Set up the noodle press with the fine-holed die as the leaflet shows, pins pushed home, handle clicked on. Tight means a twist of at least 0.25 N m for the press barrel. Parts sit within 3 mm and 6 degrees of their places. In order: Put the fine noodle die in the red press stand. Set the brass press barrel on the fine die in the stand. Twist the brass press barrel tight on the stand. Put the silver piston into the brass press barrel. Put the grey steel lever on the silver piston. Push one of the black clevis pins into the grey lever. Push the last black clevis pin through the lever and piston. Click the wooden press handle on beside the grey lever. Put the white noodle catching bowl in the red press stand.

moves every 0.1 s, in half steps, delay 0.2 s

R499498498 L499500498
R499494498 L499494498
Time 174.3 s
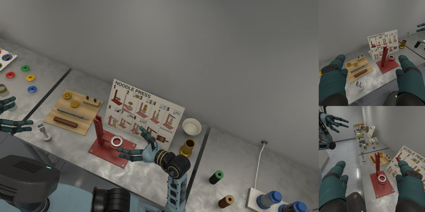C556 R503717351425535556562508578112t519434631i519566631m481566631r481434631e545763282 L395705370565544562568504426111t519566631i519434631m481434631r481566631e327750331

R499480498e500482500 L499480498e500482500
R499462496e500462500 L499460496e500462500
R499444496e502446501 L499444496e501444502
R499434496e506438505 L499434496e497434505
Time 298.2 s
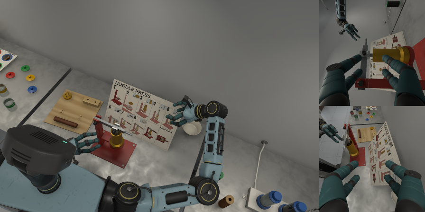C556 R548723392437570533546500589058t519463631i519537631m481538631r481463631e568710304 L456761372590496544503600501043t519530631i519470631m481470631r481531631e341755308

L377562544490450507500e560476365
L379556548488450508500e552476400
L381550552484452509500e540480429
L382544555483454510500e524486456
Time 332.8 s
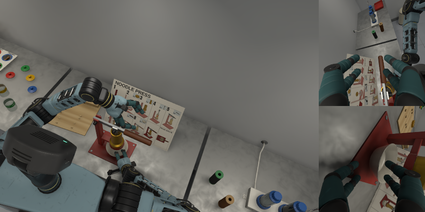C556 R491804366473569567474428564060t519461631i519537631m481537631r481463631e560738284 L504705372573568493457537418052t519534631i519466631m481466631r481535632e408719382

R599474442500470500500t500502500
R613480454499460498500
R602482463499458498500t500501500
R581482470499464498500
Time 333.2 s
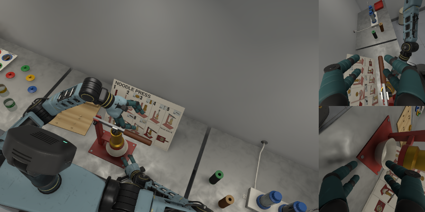C556 R504799357465569564466427560060t519462631i519538631m481538631r481462631e568715280 L504704371573568493457537418052t519534631i519466631m481466631r481535632e408719382

R567482474498468496500
R559484476498472496500
R556482477499474498500e490478454
R560476482501470502500e489486457
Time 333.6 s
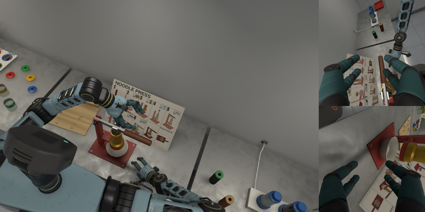C556 R516797353455570555454428552060t519462631i519538631m481538631r481462631e568702278 L504705372573568493457537418052t519534631i519466631m481466631r481535632e408719382

R565468488500466504500
R554472493500472504500
R531482497499482503500
hold
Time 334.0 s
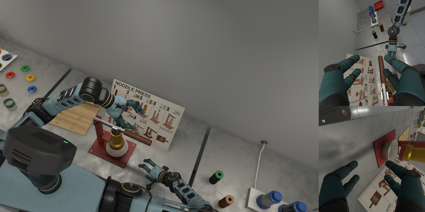C556 R526793350445569547447428544060t519462631i519538631m481538631r481462631e566699272 L504704372573568493457537418052t519534631i519466631m481466631r481535632e408719382

hold
hold
hold
hold
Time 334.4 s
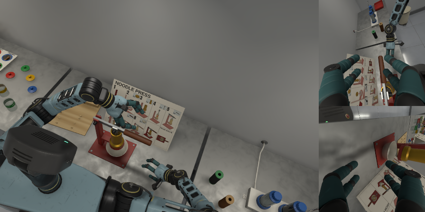C556 R528792350443569545446427543060t519462631i519538631m481538631r481462631e566699272 L504705372573568493457537418052t519534631i519466631m481466631r481535632e408719382

hold
hold
hold
hold
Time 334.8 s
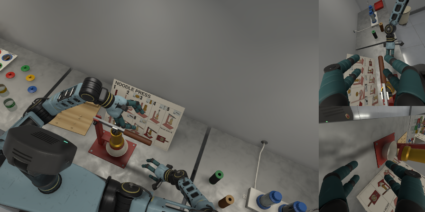C556 R528792350443569545446427543060t519462631i519538631m481538631r481462631e566699272 L504705372573568493457537418052t519534631i519466631m481466631r481535632e408719382

hold
hold
hold
hold
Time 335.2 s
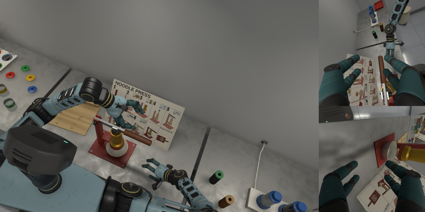C556 R528792350443569545446427543060t519462631i519538631m481538631r481462631e566699272 L504705372573568493457537418052t519534631i519466631m481466631r481535632e408719382

done
